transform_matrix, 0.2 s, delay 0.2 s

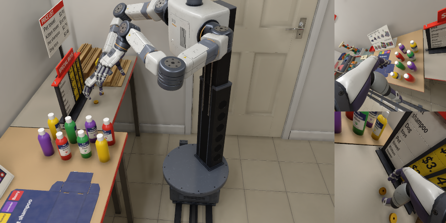R 498 -348 840, 0 0 -100, 100 -4 0, 54, tips 15 12 125, 24 81 125, 7 82 125, -10 40 66, -21 39 59. L 502 12 1148, 0 0 -100, -100 0 0, 96, tips 15 12 123, 21 -106 124, 4 -106 125, -13 -107 122, -28 -104 102. Base. Camera 884 1160 1855, -40 -69 -61, -86 52 -2
right matrix: 0.035 0.999 -0.001 0.498 0.999 -0.035 0.004 -0.348 0.004 -0.001 -1.000 0.840; gripper: 0.054; thumb: 0.015 0.012 0.125; index: 0.024 0.081 0.125; middle: 0.007 0.082 0.125; ring: -0.010 0.040 0.066; little: -0.021 0.039 0.059
left matrix: 0.001 -1.000 0.000 0.502 -1.000 -0.001 0.000 0.012 0.000 0.000 -1.000 1.148; gripper: 0.096; thumb: 0.015 0.012 0.123; index: 0.021 -0.106 0.124; middle: 0.004 -0.106 0.125; ring: -0.013 -0.107 0.122; little: -0.028 -0.104 0.102
base: 0.000 0.000 0.000

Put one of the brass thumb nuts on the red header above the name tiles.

right matrix: 0.033 0.999 -0.004 0.497 0.999 -0.033 0.001 -0.348 0.001 -0.004 -1.000 0.825; thumb: 0.015 0.013 0.125; index: 0.023 0.082 0.126; little: -0.021 0.039 0.060
left matrix: 0.001 -1.000 0.000 0.502 -1.000 -0.001 0.000 0.013 0.000 0.000 -1.000 1.148
